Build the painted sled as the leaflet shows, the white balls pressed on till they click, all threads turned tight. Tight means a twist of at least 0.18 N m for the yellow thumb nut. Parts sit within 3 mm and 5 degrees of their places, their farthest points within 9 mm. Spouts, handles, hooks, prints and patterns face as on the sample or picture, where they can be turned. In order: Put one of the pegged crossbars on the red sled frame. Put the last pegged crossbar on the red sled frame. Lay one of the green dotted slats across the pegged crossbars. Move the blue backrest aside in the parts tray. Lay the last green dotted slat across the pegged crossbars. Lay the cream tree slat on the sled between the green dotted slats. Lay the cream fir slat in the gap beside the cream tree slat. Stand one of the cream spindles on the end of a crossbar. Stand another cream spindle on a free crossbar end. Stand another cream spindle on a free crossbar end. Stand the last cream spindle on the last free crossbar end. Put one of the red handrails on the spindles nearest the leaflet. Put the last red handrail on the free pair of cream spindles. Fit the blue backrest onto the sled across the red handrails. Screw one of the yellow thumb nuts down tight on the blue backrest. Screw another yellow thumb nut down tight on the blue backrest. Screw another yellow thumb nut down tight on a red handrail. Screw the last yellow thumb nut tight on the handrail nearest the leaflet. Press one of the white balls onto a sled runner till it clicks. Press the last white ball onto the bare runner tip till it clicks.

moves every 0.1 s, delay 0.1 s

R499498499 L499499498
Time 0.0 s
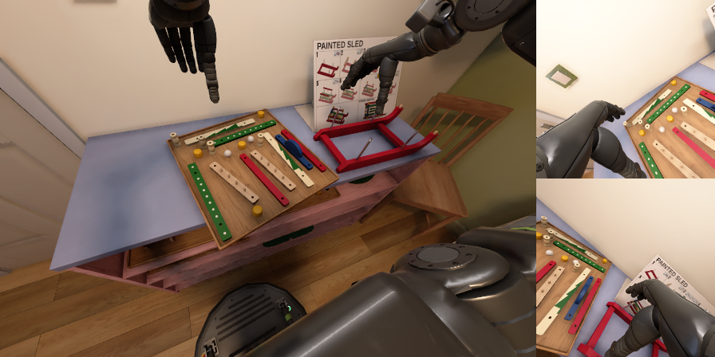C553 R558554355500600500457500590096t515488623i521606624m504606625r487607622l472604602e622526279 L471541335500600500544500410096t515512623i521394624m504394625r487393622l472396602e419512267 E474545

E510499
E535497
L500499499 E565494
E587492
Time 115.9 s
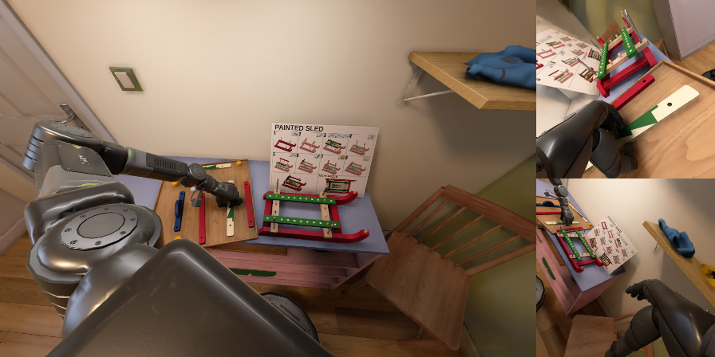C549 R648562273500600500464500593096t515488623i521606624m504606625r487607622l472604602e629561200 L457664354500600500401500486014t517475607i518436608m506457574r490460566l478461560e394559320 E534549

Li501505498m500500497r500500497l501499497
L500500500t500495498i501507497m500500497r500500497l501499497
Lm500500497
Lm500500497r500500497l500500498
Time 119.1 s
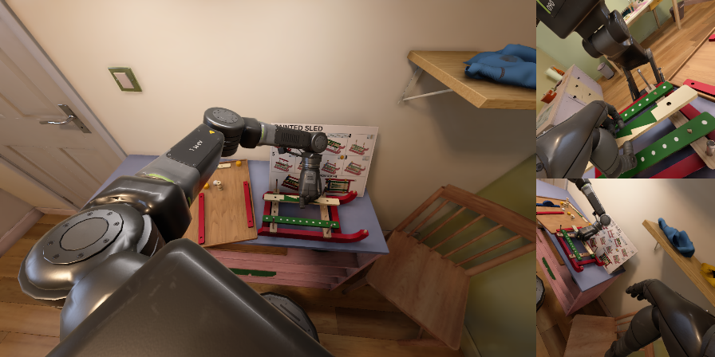C549 R647563273500600500464500593096t515488623i521606624m504606625r487607622l472604602e627561200 L528642344499600500510500600011t517472607i518436608m507455563r490458556l478459551e468566344 E534549

L499505501500500499500
L499503500
hold
hold
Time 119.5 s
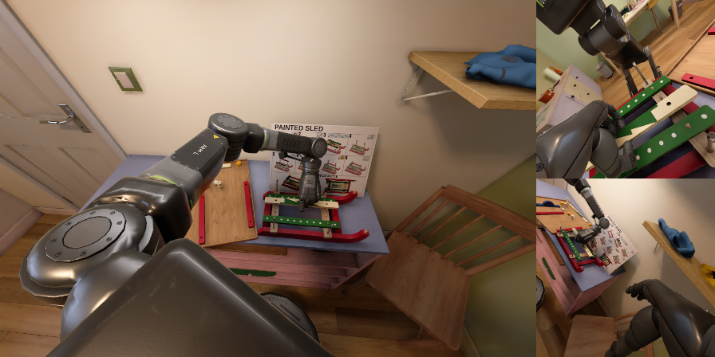C549 R648562273500600500464500593096t515488623i521606624m504606625r487607622l472604602e628561200 L529646344500600500510500599011t517472607i518436608m507455563r490458556l478459551e470568344 E534549

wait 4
L498499500
hold
hold
L498499499
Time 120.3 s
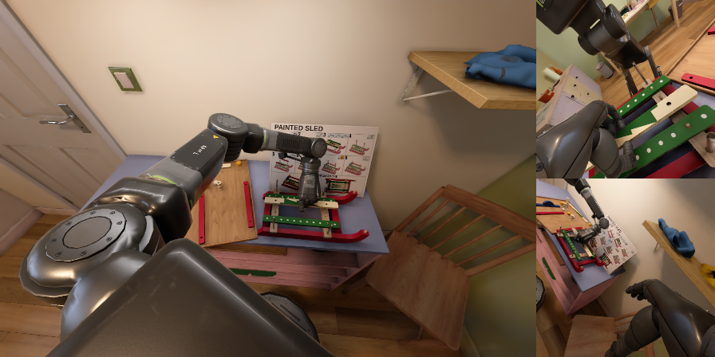C549 R648562273500600500464500593096t515488623i521606624m504606625r487607622l472604602e628561200 L529646344500600500510500600011t517472607i518436608m507455563r490458556l478459551e469568344 E534549

hold
hold
L499500500
L499502500500501501500
L498502499
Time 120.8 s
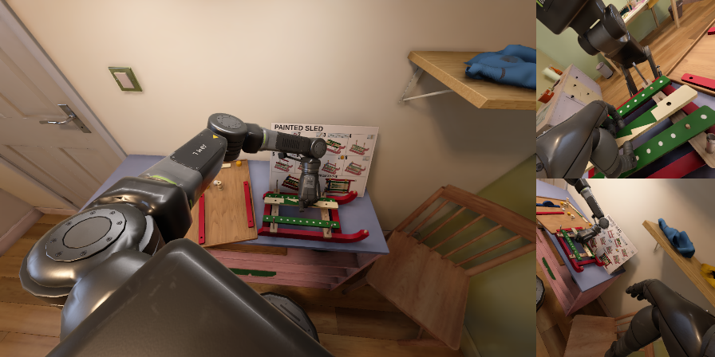C549 R648562273500600500464500593096t515488623i521606624m504606625r487607622l472604602e628561200 L528646344500600500510500600011t517472607i518436608m507455563r490458556l478459551e469569344 E534549

L498501499
hold
L499500500
hold
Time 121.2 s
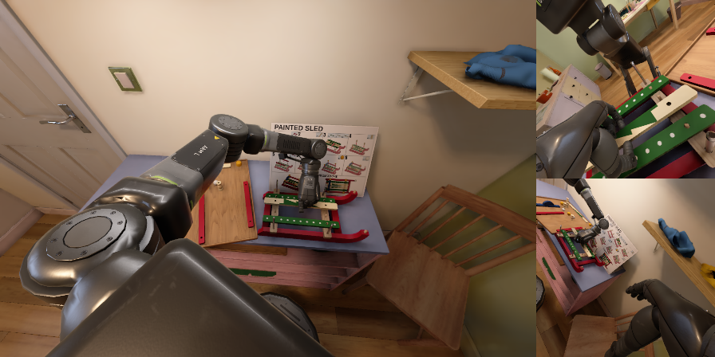C549 R648562273500600500464500593096t515488623i521606624m504606625r487607622l472604602e628561200 L528647344499600500511500599011t517472607i518436608m507455563r490458556l478459551e470569344 E534549

hold
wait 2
L500499499
L500500499
hold
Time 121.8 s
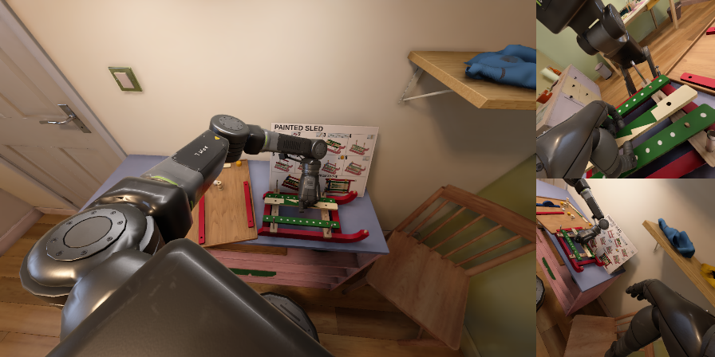C549 R648562273500600500464500593096t515488623i521606624m504606625r487607622l472604602e628561200 L529647344499600500511500599011t517472607i518436608m507455563r490458556l478459551e470569343 E534549

L499501500
L499501500
L498502500
L498502500t499496498i502508496r500499499
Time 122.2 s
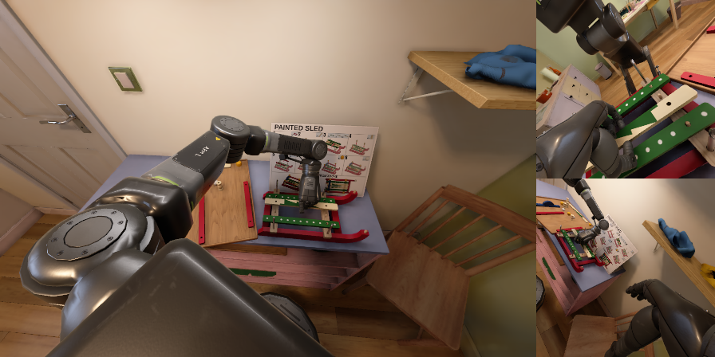C549 R648562273500600500464500593096t515488623i521606624m504606625r487607622l472604602e628561200 L529648344499600500511500599011t517472607i518436608m507455563r490458556l478459551e471570343 E534549

L498503500
L499504500
hold
hold
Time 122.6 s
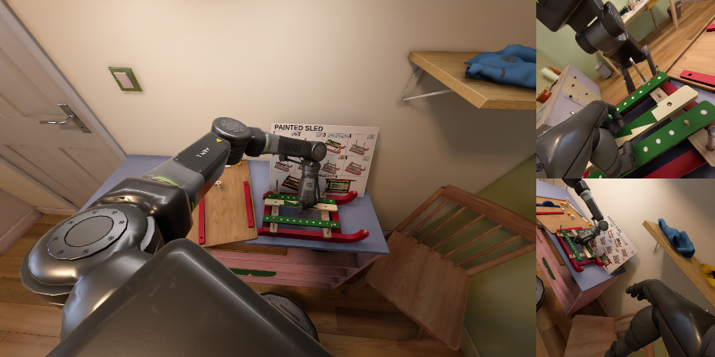C549 R648562273500600500464500593096t515488623i521606624m504606625r487607622l472604602e628561200 L529650344499600500511500599011t517472607i518436608m507455563r490457556l478459551e471571343 E534549

Lt499497499i501506497
L499499500t500499499i500502499
Lt500501500i500499500
L499498500t500502500
Lt500503500i500498500
Lt500503500i500498500
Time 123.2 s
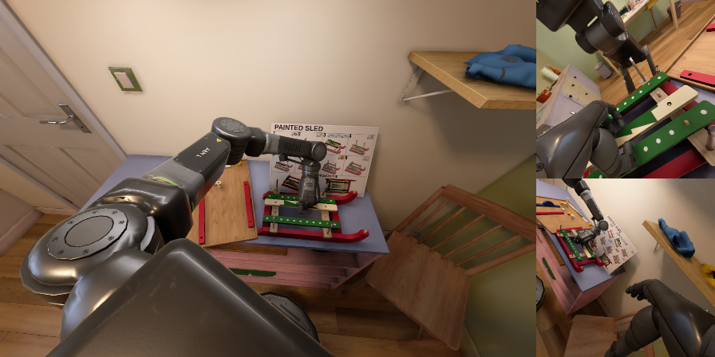C549 R648562273500600500464500593096t515488623i521606624m504606625r487607622l472604602e628561200 L529650344499600500511500599013t518473607i518435608m507455563r490457556l478459551e471571343 E534549

Lt499505500i499494500m500500502r500501501l500501501
Lt499503500m500501506r500503503l500501504
Li499496499r500502506l500501503
Li499499499m500500506r500501504l501501506
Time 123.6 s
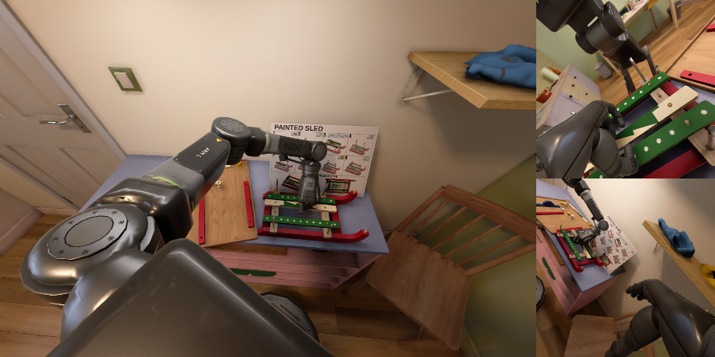C549 R648562273500600500464500593096t515488623i521606624m504606625r487607622l472604602e628561200 L529649344499600500511500599020t517478607i517430608m507456565r490459557l478459552e471571343 E534549

L498495499m500500506r500500503l501501504
L498489499r500500502l501501504
L499485503r500500502
L500488507m500500501r500500502
